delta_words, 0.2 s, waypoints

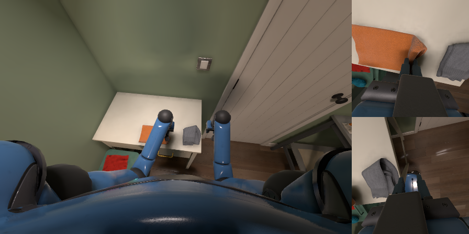R 232 713 334, 2 99 13, 99 0 -12, 34. L -62 724 337, -5 99 10, 99 6 -8, 10. Base. Head 1 58. Camera 1649, 0 85 53, 100 0 0

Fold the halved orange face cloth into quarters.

R right 0 tipaway 0 L left 40 up 10 tipnear 2 tipleft 1 close 10 B500500500
